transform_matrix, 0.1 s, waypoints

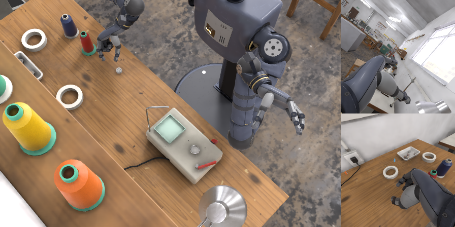R 481 -217 158, 44 45 -78, 62 -78 -10, 19, tips 15 23 124, 16 70 125, 6 43 75, -10 40 66, -21 39 60. L 380 434 438, 83 56 -4, 53 -80 -29, 96, tips 15 12 123, 21 -106 124, 4 -106 125, -13 -107 122, -28 -104 102. Camera 869 539 1475, -27 -30 -92, -72 70 -1
right matrix: 0.648 0.622 0.439 0.481 0.438 -0.776 0.454 -0.217 0.623 -0.102 -0.775 0.158; gripper: 0.019; thumb: 0.015 0.023 0.124; index: 0.016 0.070 0.125; middle: 0.006 0.043 0.075; ring: -0.010 0.040 0.066; little: -0.021 0.039 0.060
left matrix: 0.197 0.526 0.827 0.380 -0.220 -0.798 0.561 0.434 0.955 -0.293 -0.041 0.438; gripper: 0.096; thumb: 0.015 0.012 0.123; index: 0.021 -0.106 0.124; middle: 0.004 -0.106 0.125; ring: -0.013 -0.107 0.122; little: -0.028 -0.104 0.102

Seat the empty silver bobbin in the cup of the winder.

right matrix: 0.795 0.467 0.388 0.468 0.395 -0.883 0.253 -0.224 0.461 -0.047 -0.886 0.117; gripper: 0.018; thumb: 0.015 0.024 0.125; index: 0.015 0.070 0.125; ring: -0.010 0.040 0.065
left matrix: 0.196 0.527 0.827 0.379 -0.220 -0.798 0.561 0.434 0.955 -0.292 -0.041 0.438
